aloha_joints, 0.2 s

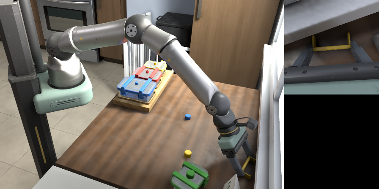R joints 46 65 -14 62 18 20 -5, 509 -648 17, 29 -49 -82, -86 -51 0, 83. Torso joints 495. Base. Camera -36 -1087 686, 31 78 -55, 93 -37 1
[0.807, 1.129, -0.242, 1.076, 0.322, 0.356, -0.080, 0.75, 0.495, 0.000, 0.000, 0.000]

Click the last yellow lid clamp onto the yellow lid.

[0.772, 1.061, -0.264, 1.144, 0.311, 0.385, -0.066, 0.66, 0.496, 0.000, 0.000, 0.000]
